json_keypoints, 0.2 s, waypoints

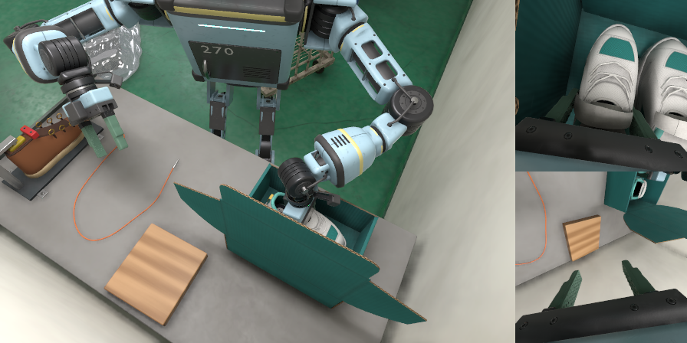R 498 -223 1115, 61 45 -65, 2 82 58, 70. L 520 249 872, 11 24 -96, 92 -40 0, 75. Base. Camera 878 130 1747, -50 -3 -87, -11 99 3
{"right": {"points": [424.3, -277.0, 1193.1, 497.2, -260.3, 1089.0, 498.6, -186.5, 1140.9]}, "left": {"points": [506.8, 219.4, 987.9, 563.3, 230.0, 872.3, 475.8, 267.6, 872.2]}, "base": [0.0, 0.0, 0.000]}

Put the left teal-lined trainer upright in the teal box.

{"right": {"points": [424.3, -277.0, 1193.1, 497.1, -260.3, 1088.9, 498.5, -186.5, 1140.8]}, "left": {"points": [506.3, 220.1, 987.9, 567.2, 228.7, 872.2, 470.5, 270.2, 872.2]}, "base": [-0.1, 0.0, 0.000]}
